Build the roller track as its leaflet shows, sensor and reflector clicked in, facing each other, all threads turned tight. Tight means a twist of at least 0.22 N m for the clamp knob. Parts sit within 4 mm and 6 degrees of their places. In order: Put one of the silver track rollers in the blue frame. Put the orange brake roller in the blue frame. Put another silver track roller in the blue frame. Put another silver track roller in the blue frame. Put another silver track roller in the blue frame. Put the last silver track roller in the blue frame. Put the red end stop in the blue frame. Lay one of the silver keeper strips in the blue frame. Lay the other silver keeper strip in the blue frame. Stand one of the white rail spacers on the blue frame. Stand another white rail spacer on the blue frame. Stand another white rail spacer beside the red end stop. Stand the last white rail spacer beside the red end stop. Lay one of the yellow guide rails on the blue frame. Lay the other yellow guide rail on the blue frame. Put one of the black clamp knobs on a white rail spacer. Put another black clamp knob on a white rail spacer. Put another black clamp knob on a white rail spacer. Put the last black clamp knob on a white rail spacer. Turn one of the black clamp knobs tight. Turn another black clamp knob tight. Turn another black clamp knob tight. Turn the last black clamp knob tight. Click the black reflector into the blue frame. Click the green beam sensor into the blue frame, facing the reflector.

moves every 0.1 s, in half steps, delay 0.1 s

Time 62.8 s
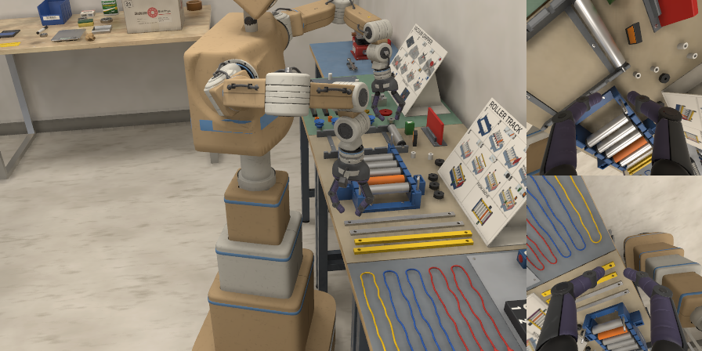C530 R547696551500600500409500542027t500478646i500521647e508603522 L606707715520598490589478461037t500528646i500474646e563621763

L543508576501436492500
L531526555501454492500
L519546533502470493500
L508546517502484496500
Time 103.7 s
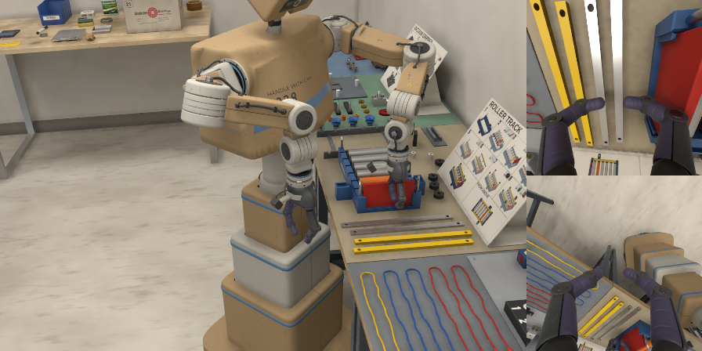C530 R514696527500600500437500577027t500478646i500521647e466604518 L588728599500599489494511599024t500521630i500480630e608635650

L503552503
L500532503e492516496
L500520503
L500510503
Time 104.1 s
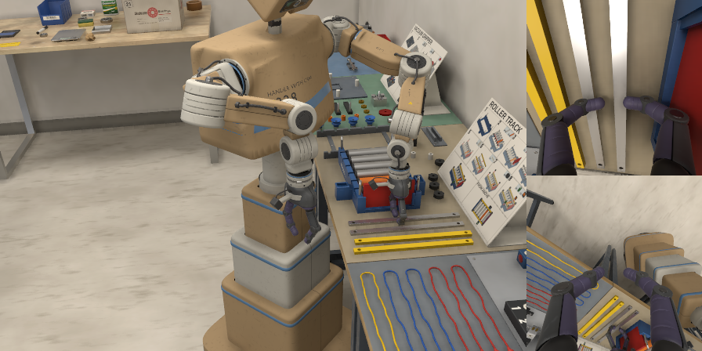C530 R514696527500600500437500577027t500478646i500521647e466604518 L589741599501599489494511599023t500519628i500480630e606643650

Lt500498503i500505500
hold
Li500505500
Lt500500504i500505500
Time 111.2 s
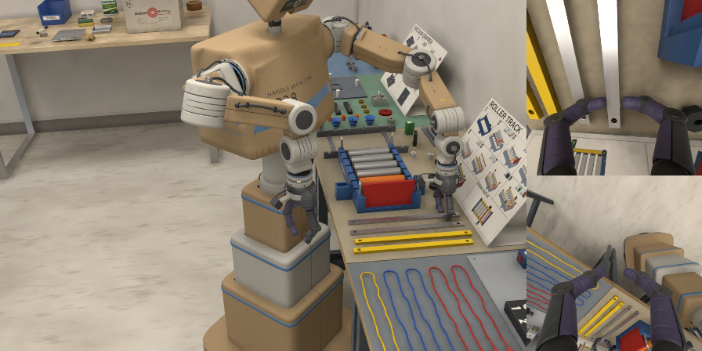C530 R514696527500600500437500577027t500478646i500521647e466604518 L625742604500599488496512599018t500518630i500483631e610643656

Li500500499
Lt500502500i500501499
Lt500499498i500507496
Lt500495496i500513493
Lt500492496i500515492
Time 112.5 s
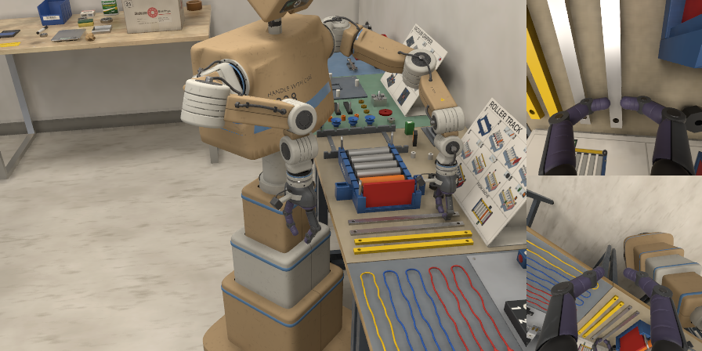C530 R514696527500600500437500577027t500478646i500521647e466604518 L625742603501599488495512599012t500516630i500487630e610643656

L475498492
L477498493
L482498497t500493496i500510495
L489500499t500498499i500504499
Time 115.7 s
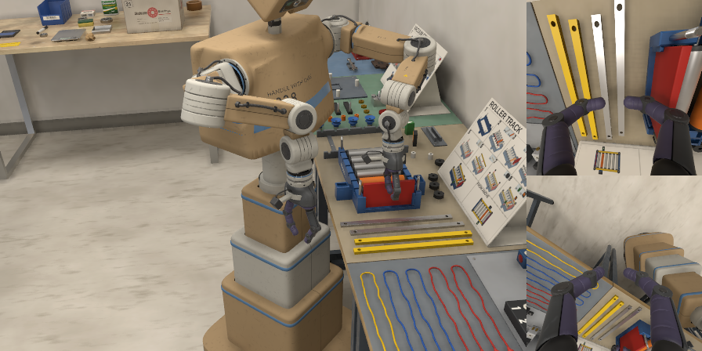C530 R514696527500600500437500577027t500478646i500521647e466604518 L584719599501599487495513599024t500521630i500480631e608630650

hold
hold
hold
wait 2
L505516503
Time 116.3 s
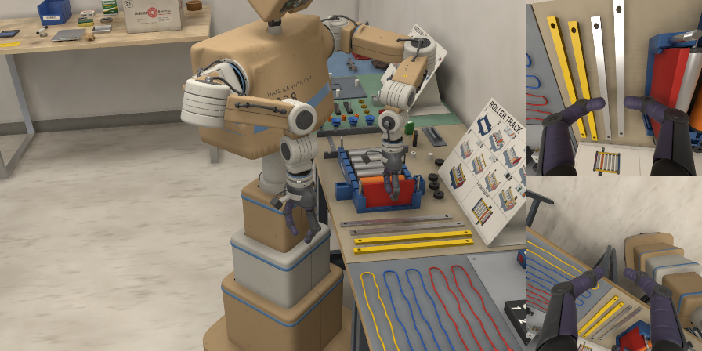C530 R514696527500600500437500577027t500478646i500521647e466604518 L583719599500599488495512599024t500521630i500480631e608630650

L514538504
L522562505
L528580506
L519576505
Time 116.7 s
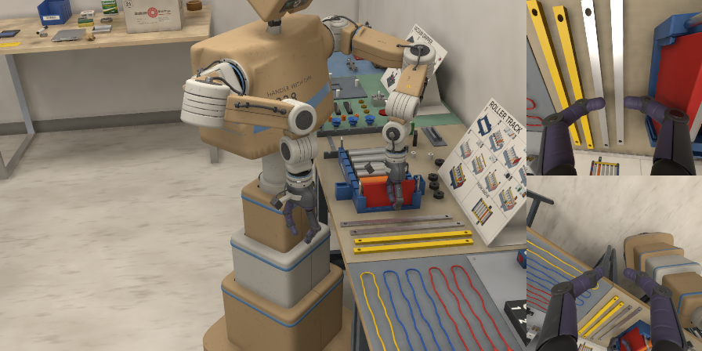C530 R514696527500600500437500577027t500478646i500521647e466604518 L587729599500599488495512599024t500521630i500480631e608635651

L505556503
L500538503
L500522503
L500510503
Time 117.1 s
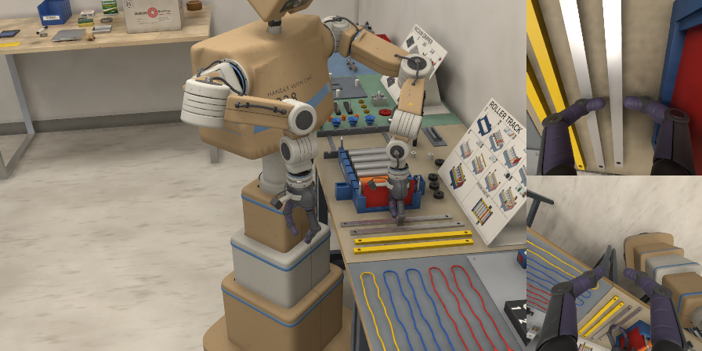C530 R514696527500600500437500577027t500478646i500521647e466604518 L589741599500599488496512599024t500521630i500480631e606644651

hold
hold
Lt500495501i500505500
hold
Li500505500
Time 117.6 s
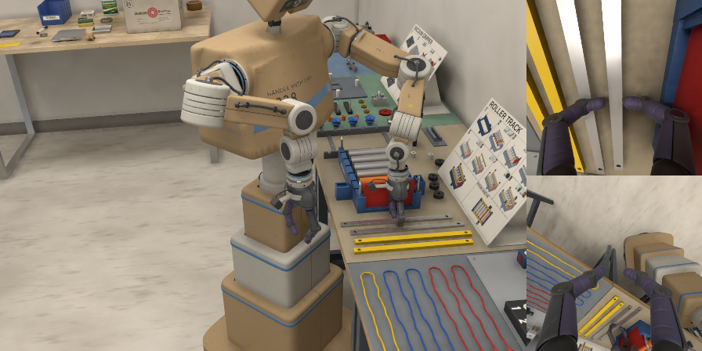C530 R514696527500600500437500577027t500478646i500521647e466604518 L589742599500599488496512599022t500519630i500481631e606645651

Lt500503500i500505500
L500498503t500500499i500505498
Lt500493496i500514492
Lt500486492i500520486
Lt500485491i500521485
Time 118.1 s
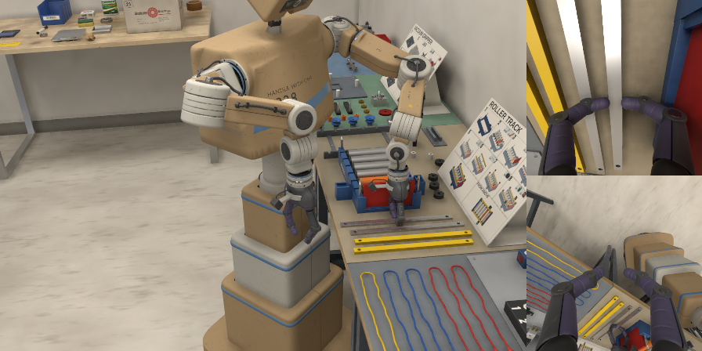C530 R514696527500600500437500577027t500478646i500521647e466604518 L589742599500599488496512599013t500517629i500487630e606645651

Lt500483490i500522485
Li500523485
hold
hold
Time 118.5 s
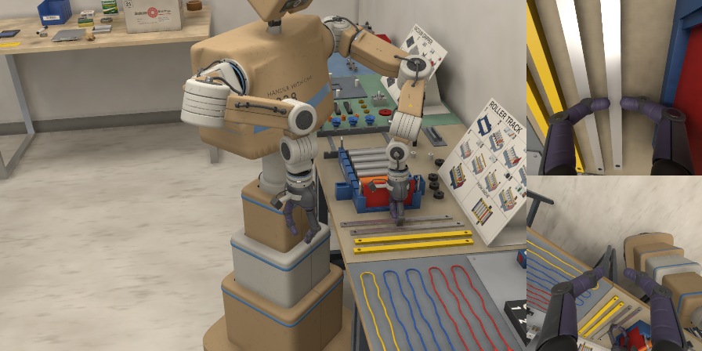C530 R514696527500600500437500577027t500478646i500521647e466604518 L589742599500599488495512599012t500516630i500487630e606645651

L500488503
L500472503
L500440503e512460498
L498408501e515440496
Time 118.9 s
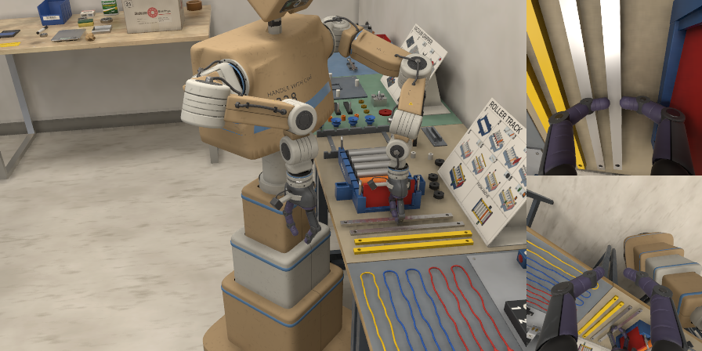C530 R514696527500600500437500577027t500478646i500521647e466604518 L589740599501599488496512599012t500515630i500487630e606644651

L500388503e516430500
L501380504e514426504
L502384512502506499500e511412507
L506404523503516497500e508408514
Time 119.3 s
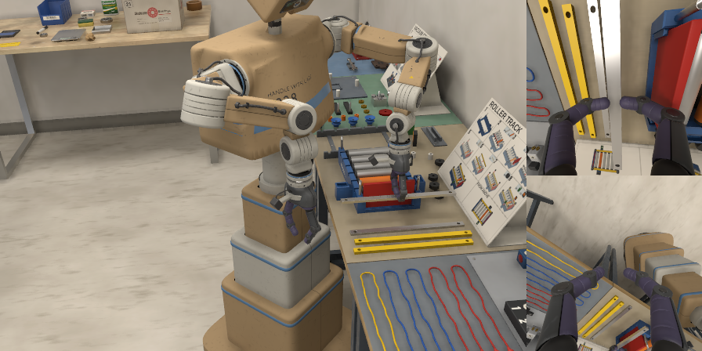C530 R514696527500600500437500577027t500478646i500521647e466604518 L589717599501599487496513599012t500515630i500487630e610629653

L515438550505536496500e516428533
L522472575506556495500e526458551
L524490591507566497500e530476563
L527494594507570497500e528482567
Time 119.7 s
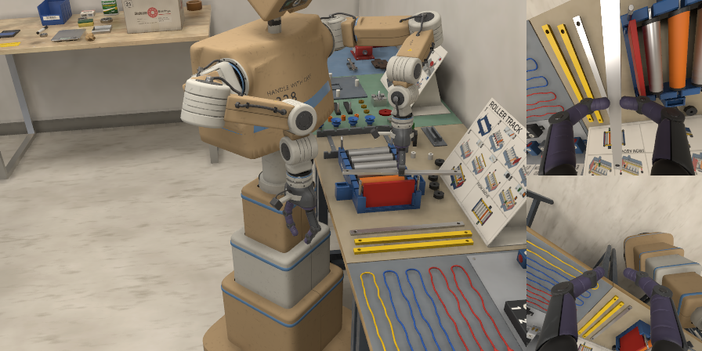C530 R514696527500600500437500577027t500478646i500521647e466604518 L592704609501599489522510597012t500515630i500487630e614614660

L527498597506572495500e526484574
L528498598506574495500
L527496597507572497500
L527496597507572497500
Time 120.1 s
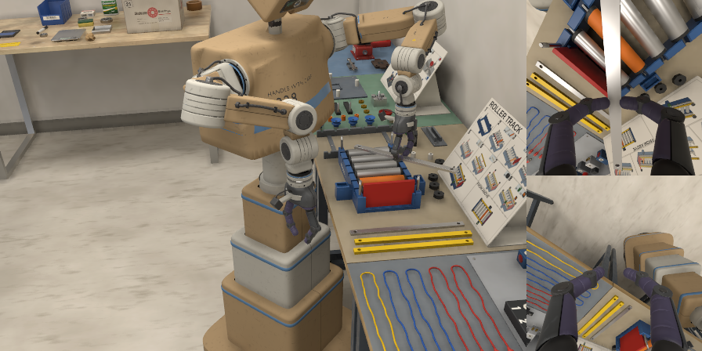C530 R514696527500600500437500577027t500478646i500521647e466604518 L598704630500600493569505572012t500515630i500487630e620610677

L527498594507572497500
L524502591507568499500
L520514576506556501500
L514528556504542499500
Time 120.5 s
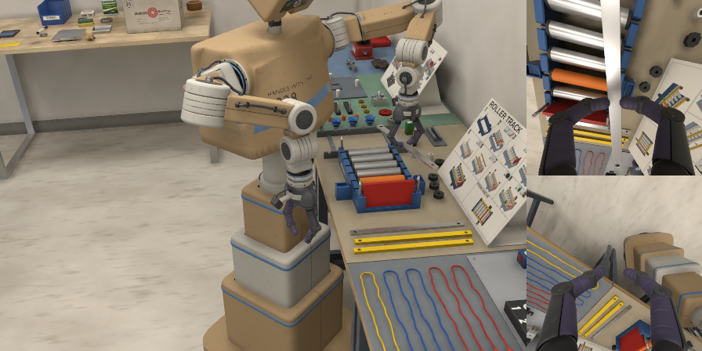C530 R514696527500600500437500577027t500478646i500521647e466604518 L604704650500600498596501526012t500515630i500487630e623611696

L507532531503524497500
L503528510502508499500
L500516503
L498504501
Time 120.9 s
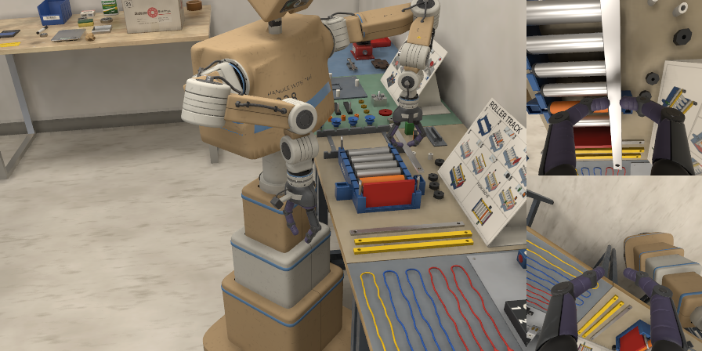C530 R514696527500600500437500577027t500478646i500521647e466604518 L606711658500600500600500506012t500515630i500487630e623615701

hold
hold
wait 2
L497496500
L496496498
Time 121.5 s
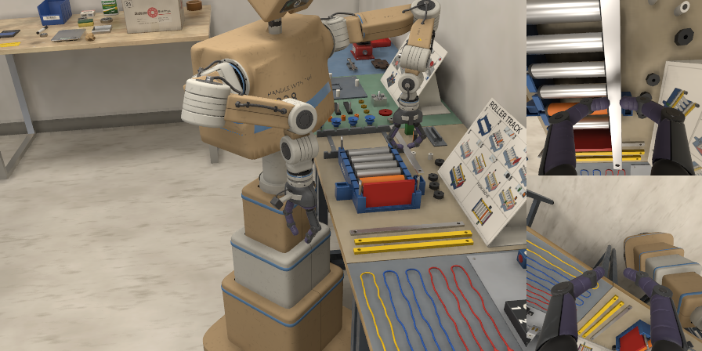C530 R514696527500600500437500577027t500478646i500521647e466604518 L606712658500600500600500506012t500515630i500487630e623616701

hold
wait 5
L498498501
L498502501503502503500
L498504501504502505500
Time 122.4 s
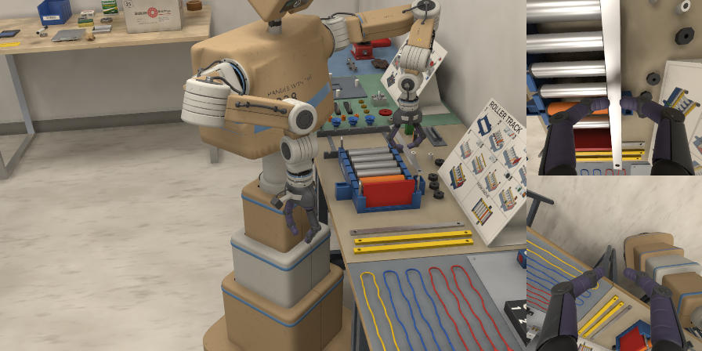C530 R514696527500600500437500577027t500478646i500521647e466604518 L606712658500600500600500506012t500515630i500487630e623616701

L498504501503500503500
L498502501
L498500504501500502500
L497500505t500484488i500523485
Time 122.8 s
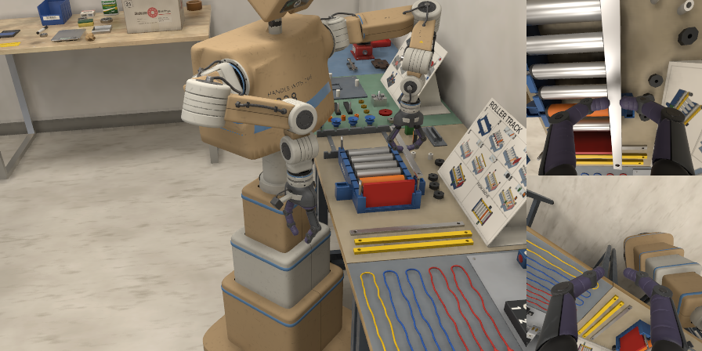C530 R514696527500600500437500577027t500478646i500521647e466604518 L606713658497600502600503506012t500515630i500487630e623617700

L494500502
L494498499
L497498497
L500498497
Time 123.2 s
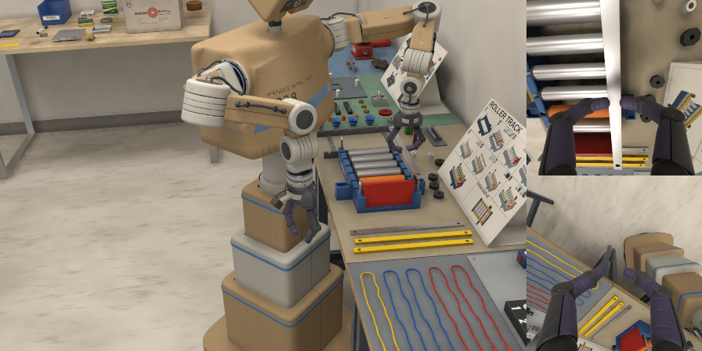C530 R514696527500600500437500577027t500478646i500521647e466604518 L605714658497600503600503506012t500515630i500487630e623617699

L503498497
L503498500
L501498502
L501500504
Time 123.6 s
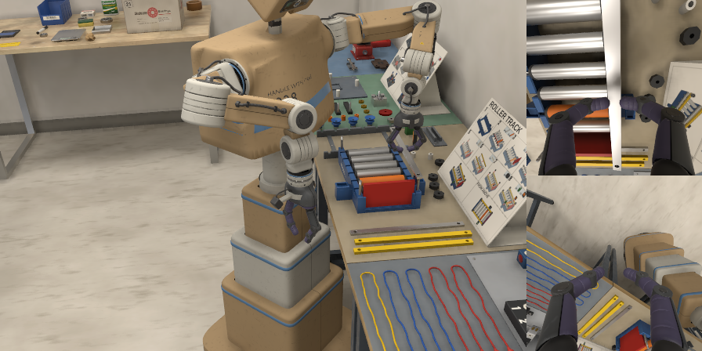C530 R514696527500600500437500577027t500478646i500521647e466604518 L606714658496600503600503506012t500515630i500486630e623618699

L497500505
L494498505
L493498501
L496498498
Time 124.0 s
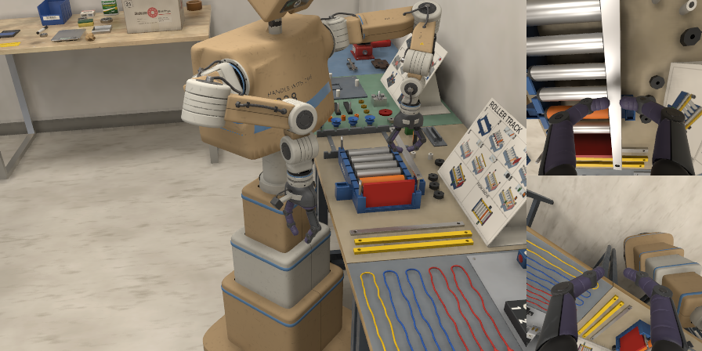C530 R514696527500600500437500577027t500478646i500521647e466604518 L606715658497600503600503506012t500515630i500486630e623618700

L497498497
L500500497
L502500499
L503498500
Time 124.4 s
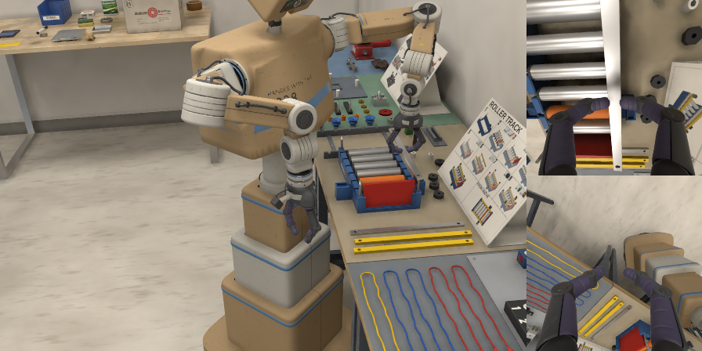C530 R514696527500600500437500577027t500478646i500521647e466604518 L606715658497600503600503506012t500515630i500486630e624618699

L503498503
hold
L498500504
L497500505
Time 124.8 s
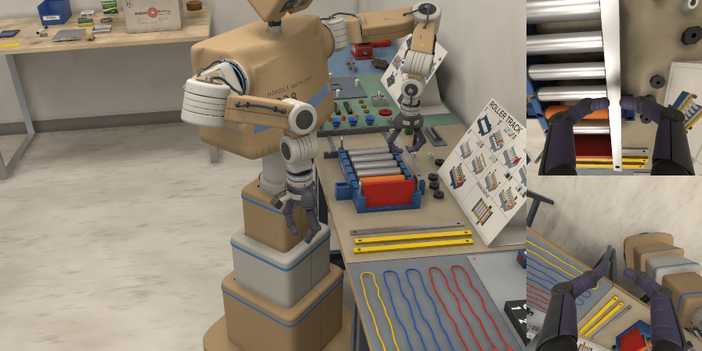C530 R514696527500600500437500577027t500478646i500521647e466604518 L606715658496600503600503506012t500515630i500486631e624618699

L497500503
L497498500
hold
hold
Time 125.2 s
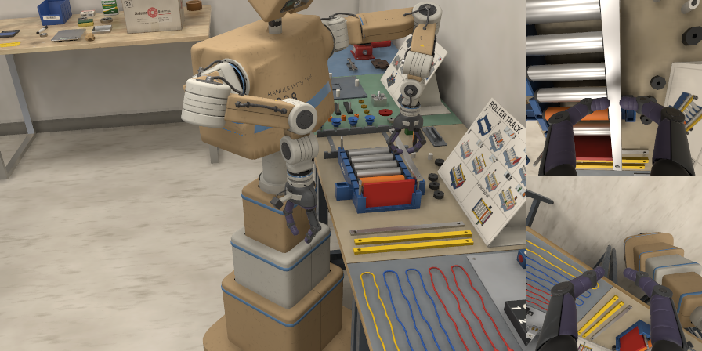C530 R514696527500600500437500577027t500478646i500521647e466604518 L606716658497600503600503506012t500515630i500486631e624619699

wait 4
L498500501
L498504501
L498506501
L500502503
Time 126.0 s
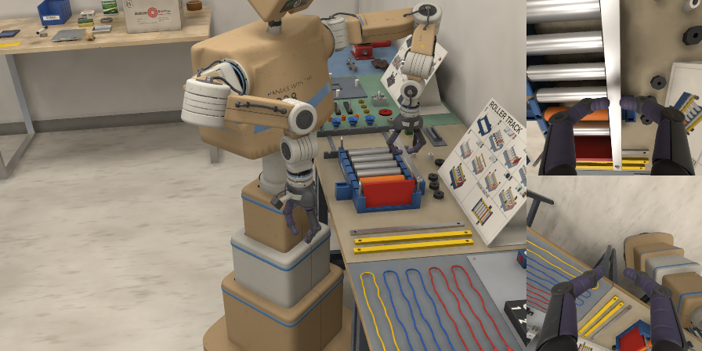C530 R514696527500600500437500577027t500478646i500521647e466604518 L606717658497600503600503506012t500515630i500486631e624619699

L498500504
L496500501
hold
L497498497
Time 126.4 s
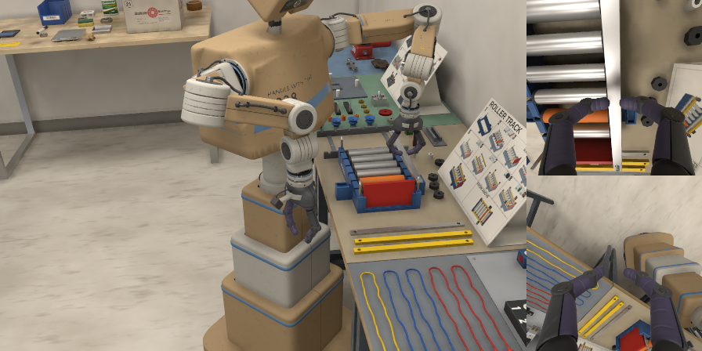C530 R514696527500600500437500577027t500478646i500521647e466604518 L606718658497600503600503506012t500515630i500486631e624620699

L499498498
L500498500
L500498500
L501498502
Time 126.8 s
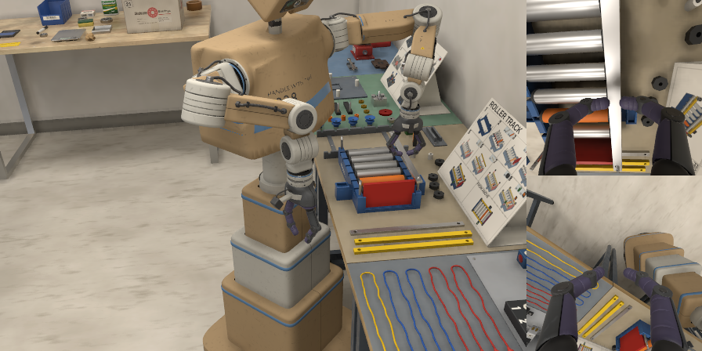C530 R514696527500600500437500577027t500478646i500521647e466604518 L606718658497600503600503506012t500515630i500486631e624620698

L500498503
L498500504
hold
L496498501
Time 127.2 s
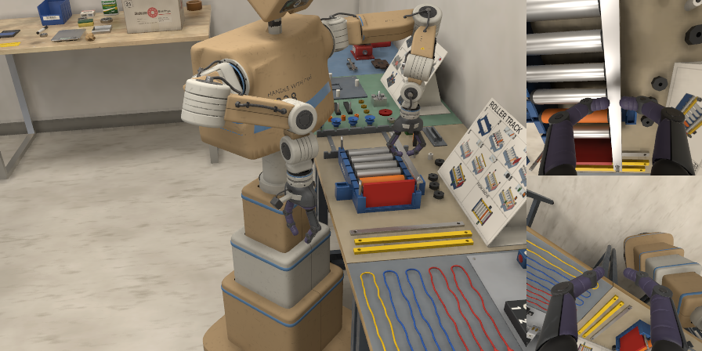C530 R514696527500600500437500577027t500478646i500521647e466604518 L606718658497600503600503506012t500515630i500486631e624620699

L494498499
L497498500
L499498498
L498498501
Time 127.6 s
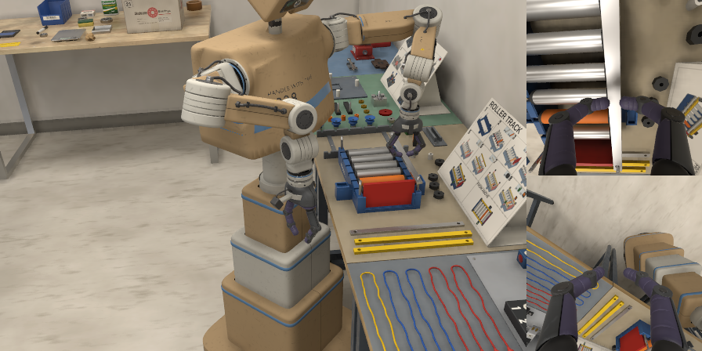C530 R514696527500600500437500577027t500478646i500521647e466604518 L606719658497600503600503506012t500515630i500486631e624621698

L498498501
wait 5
L500510503499500498500
L500522503
L498526501497500500500
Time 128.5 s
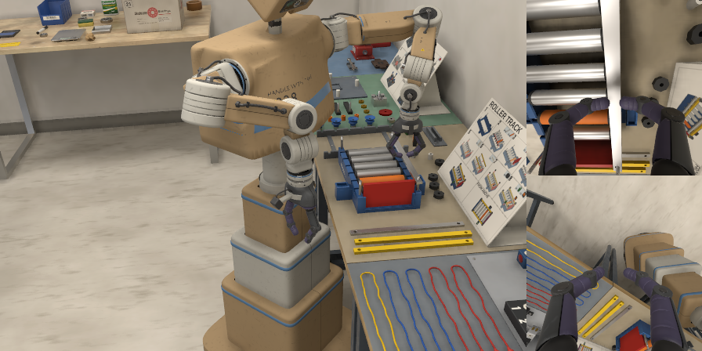C530 R514696527500600500437500577027t500478646i500521647e466604518 L606720658497600502600503506012t500515630i500486631e624622698

L498524501
L498518501
L498510501t500487492i500518490
L498506501t500495497i500507497
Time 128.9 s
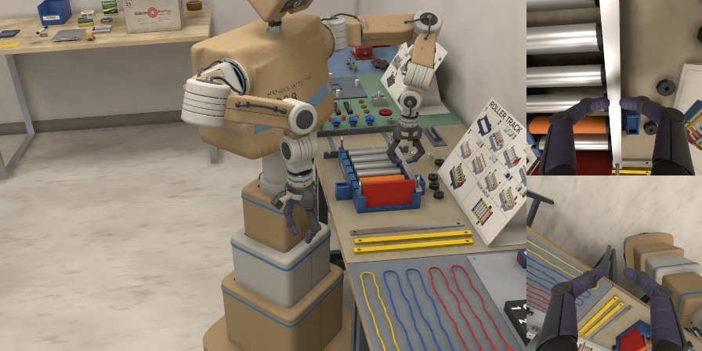C530 R514696527500600500437500577027t500478646i500521647e466604518 L606726658497600501600503506012t500515630i500486631e624625698

L498504501t500501500i500499500
Lt500504500i500497500
Lt500505500i500494500
Lt500507500i500491500
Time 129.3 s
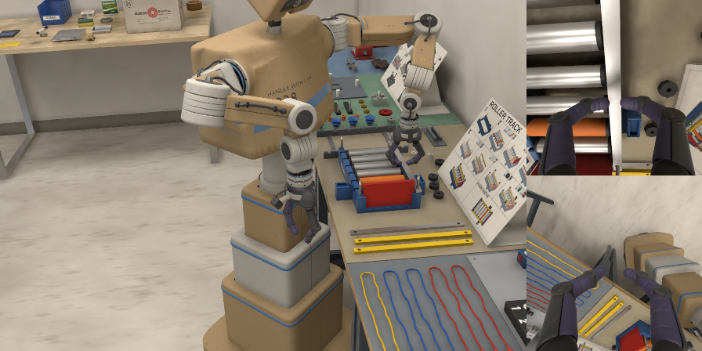C530 R514696527500600500437500577027t500478646i500521647e466604518 L606727658497600501600503506015t500517630i500486630e624626698

Lt500504500i500494500
Li500497500
hold
Lt500499500
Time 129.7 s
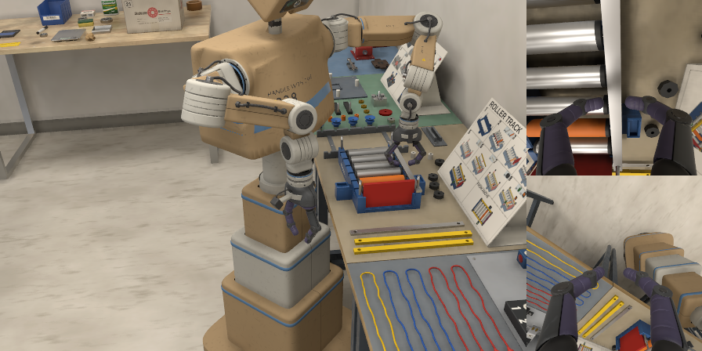C530 R514696527500600500437500577027t500478646i500521647e466604518 L606727658497600501600503506027t500522630i500478630e624626698

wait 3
L498478501
L497456500
L496436488497508500500t500498499i500504498e497458497
L495424471497520500500t500501500i500501500e496446480
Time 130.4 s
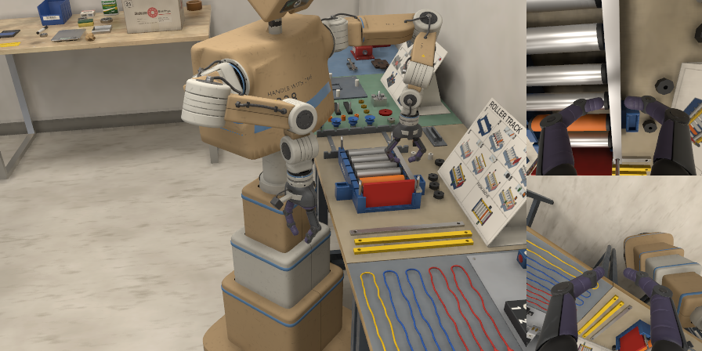C530 R514696527500600500437500577027t500478646i500521647e466604518 L606723657497600501600503506027t500522630i500478630e624624699

L494440441497540500500t500497499i500505498
L492468417496556498500t500494498i500508497
L490486398493568498500t500500501i500499501
L488496389492574496500t500502501
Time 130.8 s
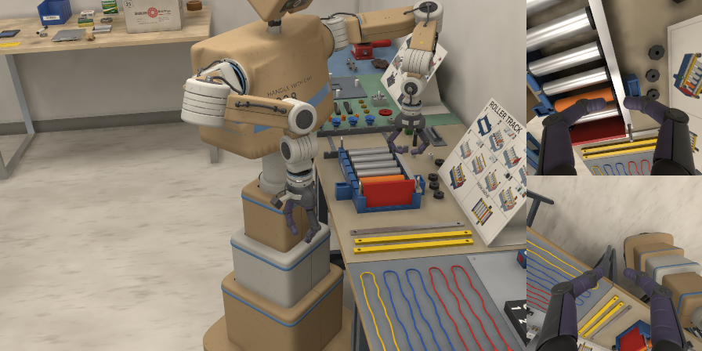C530 R514696527500600500437500577027t500478646i500521647e466604518 L605711645498600498597502477019t500519629i500483629e623615690

L487498385492578493500
L486496388492578493500e468492403
L488496386492578493500e462492408
L489498388491576492500e457496414
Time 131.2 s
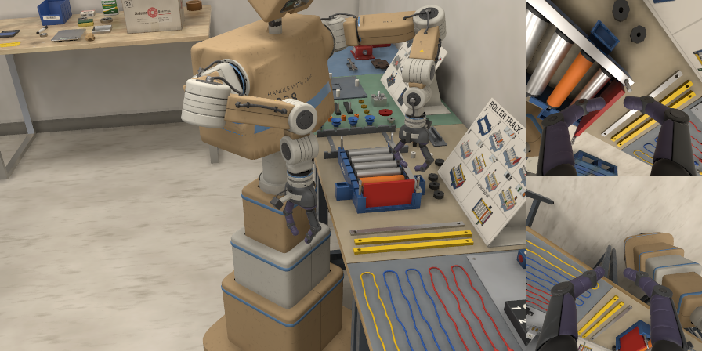C530 R514696527500600500437500577027t500478646i500521647e466604518 L603711620499600495569497428024t500521630i500480630e618614668

L490498395491570492500
L493500408491562492500
L493514431494548492500
L496530454495534494500
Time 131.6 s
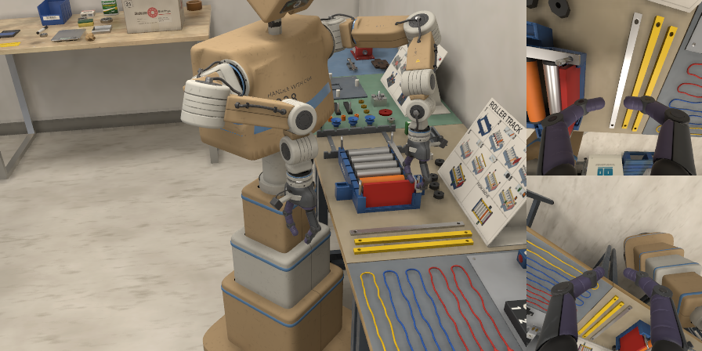C530 R514696527500600500437500577027t500478646i500521647e466604518 L600711597500600490522491403024t500521630i500480631e608614651

L500534477495516497500
L502530496496504498500
L501516502
L501504504499500498500
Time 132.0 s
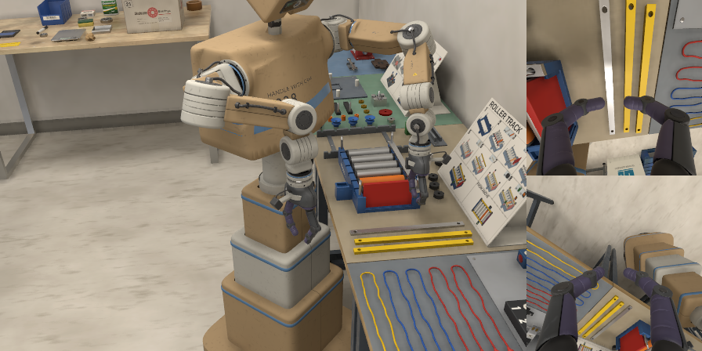C530 R514696527500600500437500577027t500478646i500521647e466604518 L600718589500599488506488401024t500521630i500480631e604619645

hold
L500498503500500500500
L500496503
hold
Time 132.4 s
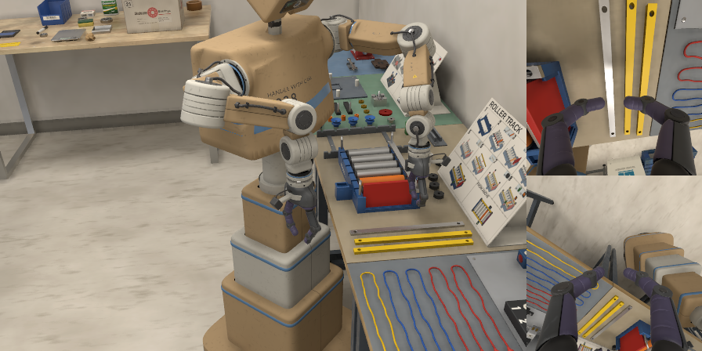C530 R514696527500600500437500577027t500478646i500521647e466604518 L600719589501599488506488401024t500521630i500480631e604619645

hold
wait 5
L501498507
hold
hold
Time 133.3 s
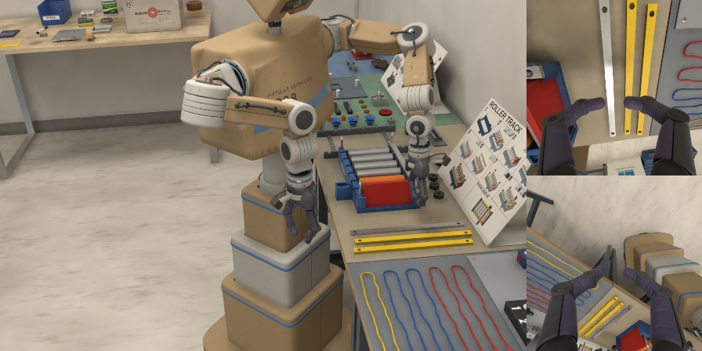C530 R514696527500600500437500577027t500478646i500521647e466604518 L600719590501599488506488401024t500521630i500480631e604619645

hold
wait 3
L493516503
L484538503
L477562503
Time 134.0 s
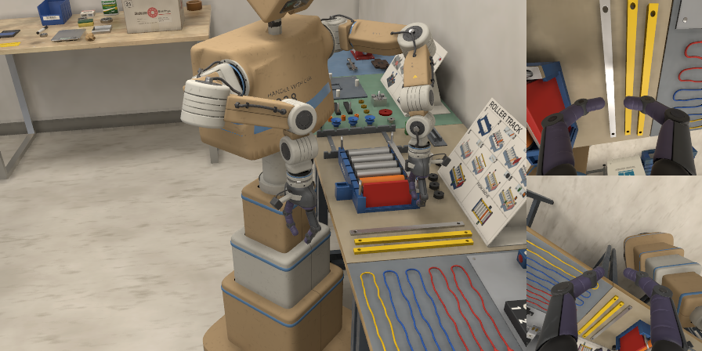C530 R514696527500600500437500577027t500478646i500521647e466604518 L600720590501599488506488401024t500521630i500480631e604620645

L473580504
L480576504
L493558503
L497538503
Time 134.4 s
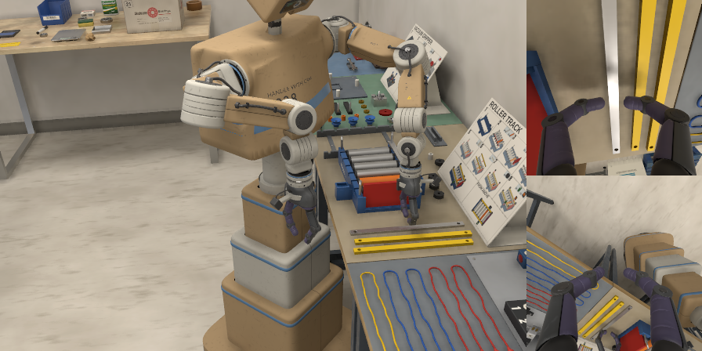C530 R514696527500600500437500577027t500478646i500521647e466604518 L595736590501599489506489401024t500521630i500480631e600632641

L498522504
L500510503
hold
hold
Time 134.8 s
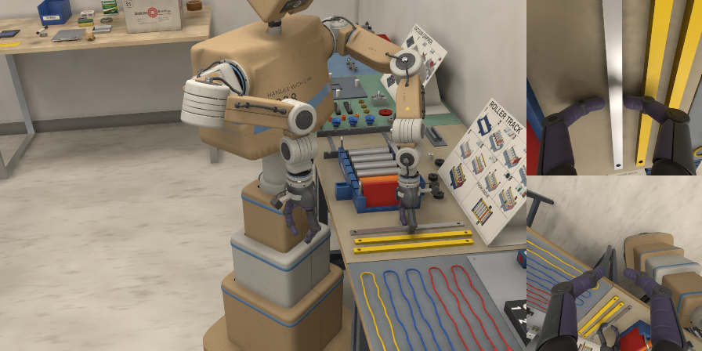C530 R514696527500600500437500577027t500478646i500521647e466604518 L595742590501599488506488401024t500521630i500480630e599637641

Lt500494500i500504501
hold
Lt500495500i500504501
Lt500502500i500504501
